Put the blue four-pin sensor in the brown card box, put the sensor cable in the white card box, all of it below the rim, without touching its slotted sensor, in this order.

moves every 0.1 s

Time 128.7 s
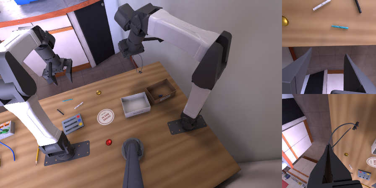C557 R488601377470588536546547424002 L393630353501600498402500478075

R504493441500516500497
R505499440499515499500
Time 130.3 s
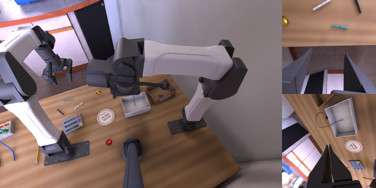C557 R490602326486590542514544411003 L393630353501600498402500478075

R495514521494490492500
R493521532490481488500
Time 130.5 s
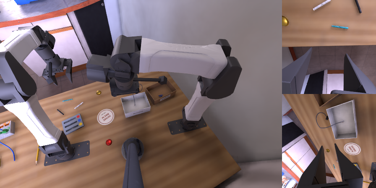C557 R489604330488592538522539411026 L393630353501600498402500478075

R493526539486474486500
R492531544483468486500
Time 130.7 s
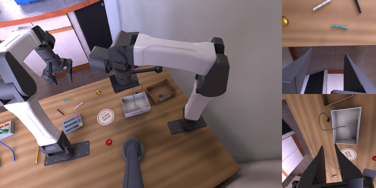C557 R488610340492597524545525414026 L393630353501600498402500478075

R491533542482467488500
R491534538484471492500
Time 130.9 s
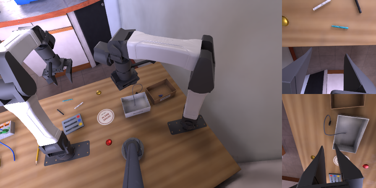C557 R487615346495599514561514422026 L393630353501600498402500478075

R491534534487478495500
R494531525492487497500
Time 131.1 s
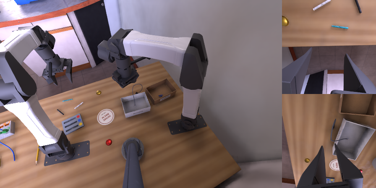C557 R485623353499600502575503434026 L393630353501600498402500478075

R495525516496495498500
R497517509
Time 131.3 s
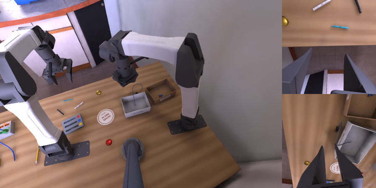C557 R484627356499600501576502435026 L393630353501600498402500478075

hold
hold
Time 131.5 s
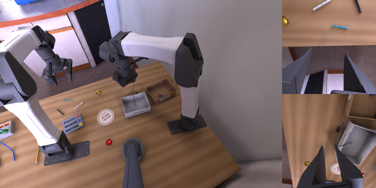C557 R484627356499600501576502435026 L393630353501600498402500478075

hold
R504506495498508499500
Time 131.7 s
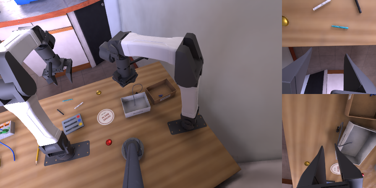C557 R484627356499600501576502435026 L393630353501600498402500478075

R508507490498517499500
R509510489499518499500
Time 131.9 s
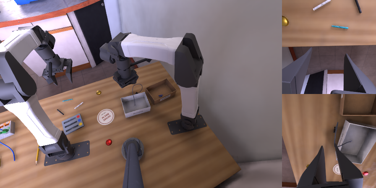C557 R486629354500600500566500425026 L393630353501600498402500478075

R507511490500514500500
R504509493500508501500
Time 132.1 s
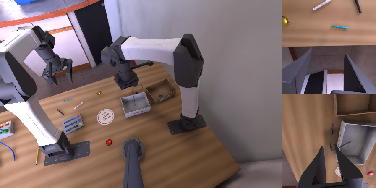C557 R487632353501600499560499420026 L393630353501600498402500478075

R501506497500504501480
hold
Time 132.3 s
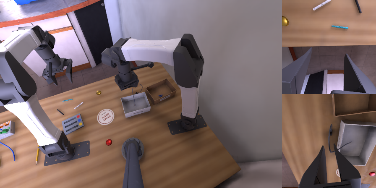C557 R487633352501600499558499419022 L393630353501600498402500478075

R499500498
R500500498500500501500
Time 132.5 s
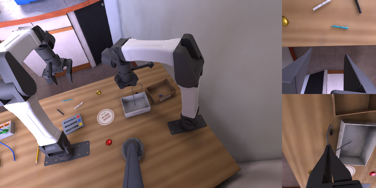C557 R487633352501600500558499419003 L393630353501600498402500478075

R500500499500500501497
hold
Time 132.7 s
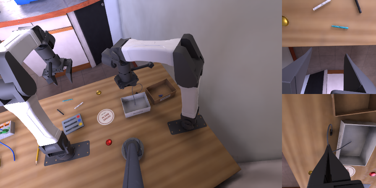C557 R487634352501600499558499419000 L393630353501600498402500478075

R499499498500500501506
hold
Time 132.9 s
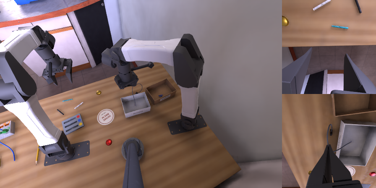C557 R487634352501600499558499419002 L393630353501600498402500478075

R500498499501500501497
hold
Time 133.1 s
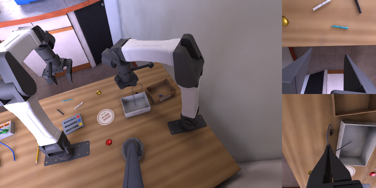C557 R487634352501600500558499419000 L393630353501600498402500478075

R500499499500500501505
R499499499500500501506
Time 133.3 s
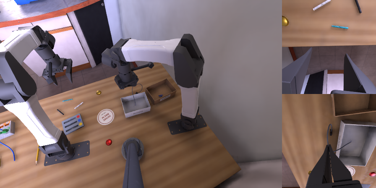C557 R487634352501600499558499419003 L393630353501600498402500478075

R499498499
R499498499500500501497
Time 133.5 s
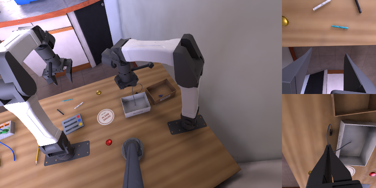C557 R487634352501600500558499419002 L393630353501600498402500478075

R499498499
R500500500500500500506 L500500500
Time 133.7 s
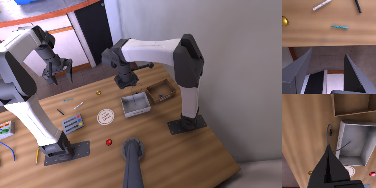C557 R488634352501600499558499419001 L393630353501600498402500478075

hold
R499500499500500500497
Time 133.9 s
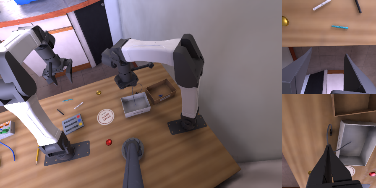C557 R488634352501600499558499419002 L393630353501600498402500478075

hold
R500500500500500500505
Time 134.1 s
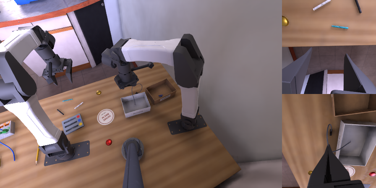C557 R488634352501600499558499419001 L393630353501600498402500478075

hold
R500500499500500500497
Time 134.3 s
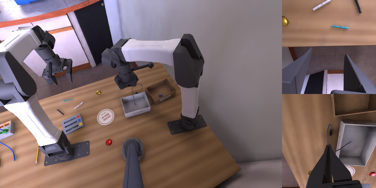C557 R487634352501600499558499419003 L393630353501600498402500478075

hold
R500497500
